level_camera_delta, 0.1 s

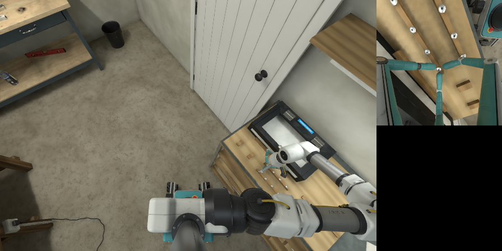R 462 1112 218, -1 100 -1, -91 0 42, 19, tips 0 -16 167, 14 8 168, -13 8 167. Base. Camera 1950, -1 92 40, 100 1 0

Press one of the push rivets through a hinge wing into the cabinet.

R500501502500500500499i500500500m500500500 B500500500
